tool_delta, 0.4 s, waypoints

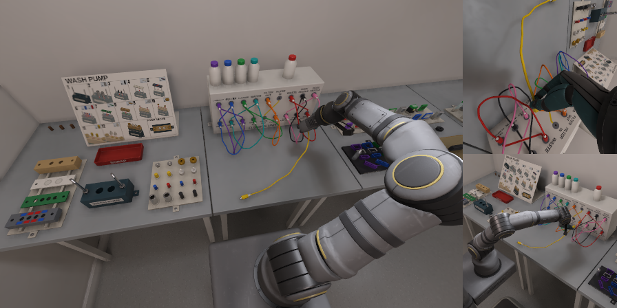R 287 508 547, 26 69 68, -90 43 -9, 0, tips 12 30 106, 14 45 106, 5 37 56. Base. Head -10 51. Camera 675, 0 78 63, 100 0 0

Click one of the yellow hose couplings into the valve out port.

R435533531473488486500t501509498i501493497m500500500 B500500500
